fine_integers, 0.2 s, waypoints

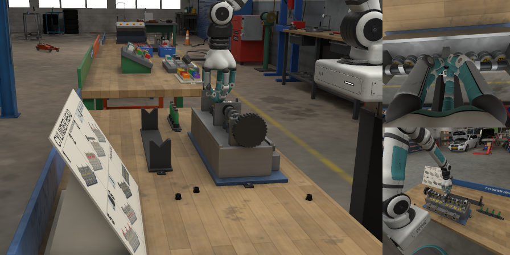R 513 -24 189, 0 0 -100, -85 -53 0, 9, tips 0 -12 146, 8 -8 145, 12 4 145, 3 13 144, -11 -2 146. Base. Camera 825 1316 466, -16 -95 -26, -99 17 1
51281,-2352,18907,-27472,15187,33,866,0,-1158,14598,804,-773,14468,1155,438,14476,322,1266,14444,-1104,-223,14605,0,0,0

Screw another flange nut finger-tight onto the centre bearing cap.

51169,-2447,18995,-27439,15287,46,0,100,291,13700,-342,890,13420,-857,-107,13427,-29,-1131,13245,1190,-603,13211,15,-6,-1
